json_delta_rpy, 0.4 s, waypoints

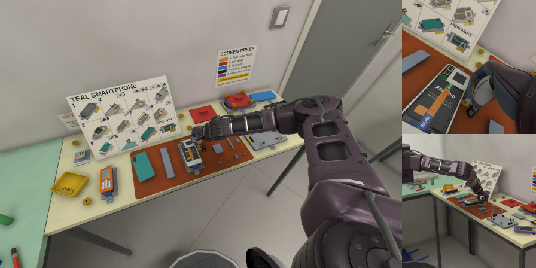R 548 -156 15, 0 24 -97, 100 1 0, 0, tips 13 32 90, 16 41 90, 5 37 60, -8 34 54, -18 33 49. Base. Head -20 49. Camera 124 -32 581, 62 -23 -75, -34 -94 0

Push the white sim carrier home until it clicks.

{"arm": {"position": {"x": -0.5, "y": 4.7, "z": -0.5}, "rotation": {"roll": 0.0, "pitch": 0.0, "yaw": 0.5}, "thumb": {"thumb_x": 2.5, "thumb_y": 6.0, "thumb_z": -2.9}, "index": {"index_x": 1.7, "index_y": -5.5, "index_z": -2.8}, "middle": {"middle_x": 0.1, "middle_y": 0.1, "middle_z": -4.0}, "ring": {"ring_x": 0.0, "ring_y": 0.0, "ring_z": -1.9}, "little": {"little_x": 0.6, "little_y": 0.2, "little_z": -2.7}}}
